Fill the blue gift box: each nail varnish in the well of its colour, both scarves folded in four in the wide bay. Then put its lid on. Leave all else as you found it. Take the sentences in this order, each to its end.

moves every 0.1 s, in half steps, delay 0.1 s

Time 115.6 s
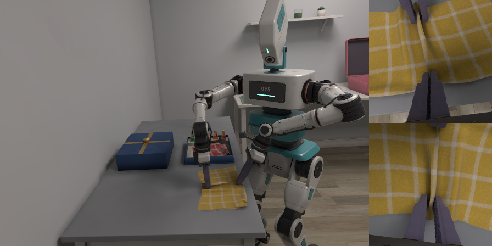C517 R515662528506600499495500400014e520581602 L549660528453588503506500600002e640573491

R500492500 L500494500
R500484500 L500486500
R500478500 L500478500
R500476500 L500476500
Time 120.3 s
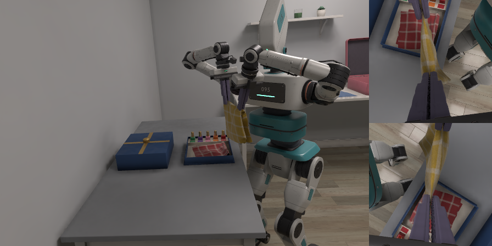C517 R548587593505599487406500466004e508536666 L559586562486591538594500534002e630546500

hold
hold
hold
hold
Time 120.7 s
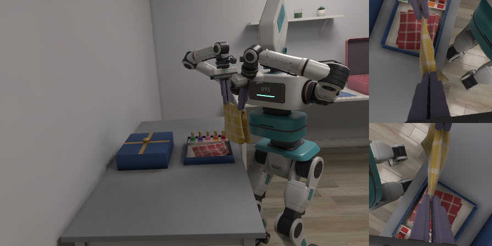C517 R548587593505599487406500466004e508536666 L559586562487591538594500533002e630546500

hold
hold
hold
hold
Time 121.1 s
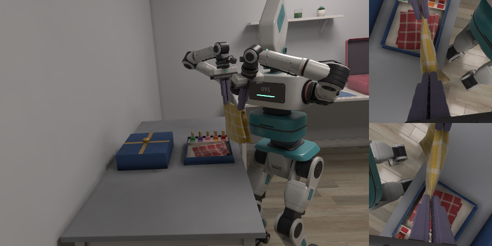C517 R548587593505599487406500466004e508536666 L559586562487591538594500533002e630546500

hold
hold
hold
R491492492500488500500 L502494501500488500500
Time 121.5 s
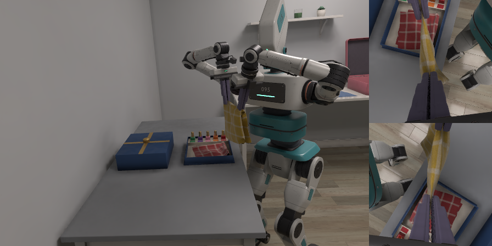C517 R548587593505599487406500466004e508536666 L559586562487591538594500533002e630546500

R483486484500476500500 L506486500500474500500
R477482478500468500500 L508482500500466500500
R474480476500462500500 L510480499500462500500
R474480474498460501500 L508480500500462500500
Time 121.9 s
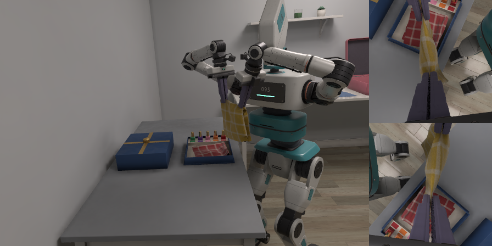C517 R543582588508599489418500442004e507538661 L561582562477592533582500557002e635542500

R474480476498462501500e498502478 L508480500500464500500
R477482479500468500500 L508482500502468499500
R483486484500476500500 L508486500500474500500
R491494490500486500500 L504494499500486500500
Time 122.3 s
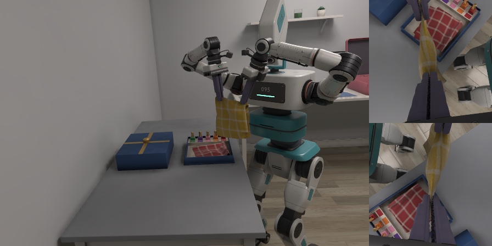C517 R539579584511599490432500427004e506538657 L562578562471591528569500573002e640538501

hold
R500500500 L500500500
hold
L500500500500498500500
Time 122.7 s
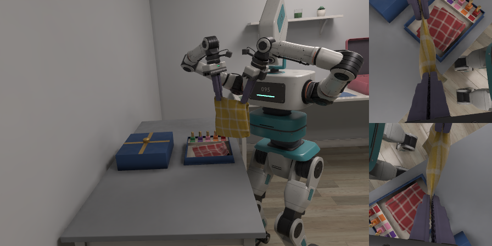C517 R538579584511599491433500426004e506539656 L563578562470591527567500574002e641538501

L500500500
hold
hold
hold
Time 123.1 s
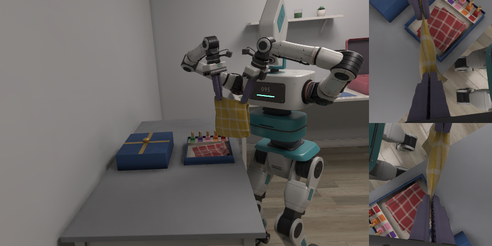C517 R538579584511599491433500426004e506539656 L563578562470591527567500574002e641538501

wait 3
R507512509500512500500 L498512499500512500500e497506497
R516526518500526500500 L494524500500526500500e488518493
R522530525500534500500 L492528500500534500500e479526492
R526526526500536500500 L492526500500536500500
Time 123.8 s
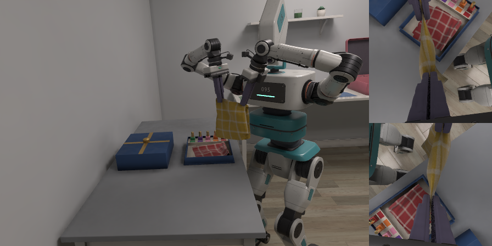C517 R541583587509599489422500437004e506539660 L561582562475591532578500563002e638541500

R528518523500538500500 L492520500500538500500
R525512522500538500500 L492514500500538500500
R522506519500532500500 L490508501500532500500
R519504515500526500500 L492504500498526501500
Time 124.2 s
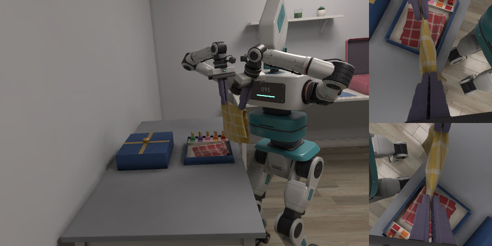C517 R547586592505599487408500461004e508537665 L559585562484591538592499540002e632546499

R511500509500514500500 L496502501498514501500
R503500503
L500500500500500500500
hold
